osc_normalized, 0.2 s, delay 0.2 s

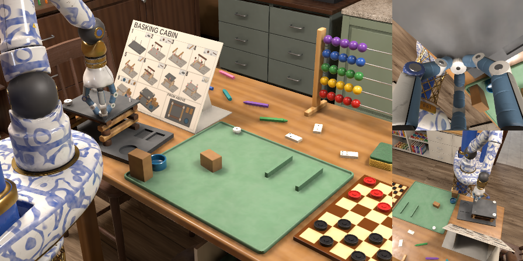R 393 60 130, 0 0 -100, 14 -99 0, 19, tips 0 -17 146, 17 7 146, -13 11 145. Base. Camera -786 -801 840, 79 37 -48, 41 -91 -4

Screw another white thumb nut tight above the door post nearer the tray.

[0.000, 0.000, 0.000, 0.000, 0.000, 0.000, 0.79, 0.000, 0.000, 0.000, 0.000, 0.000, 0.000, 0.000, 0.000, 0.000, 0.000, 0.000, 0.000]
